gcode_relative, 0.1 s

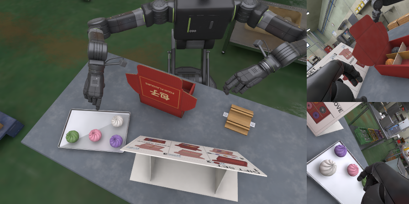R 572 -479 114, 1 -24 -97, 100 2 1, 40, tips 15 9 125, 15 84 125, 6 44 74, -10 40 66, -22 39 60. L 546 77 162, 19 -37 -91, -40 82 -42, 31, tips 15 -24 124, 23 -69 125, 6 -70 125, -10 -40 66, -22 -39 59. Base. Camera 1025 -185 857, -52 -6 -85, -4 100 -5

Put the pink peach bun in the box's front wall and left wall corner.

T1 G91 G1 X22.5 Y-3.8 Z-7.0 A0.5 B0.3 C-1.7 S39.6
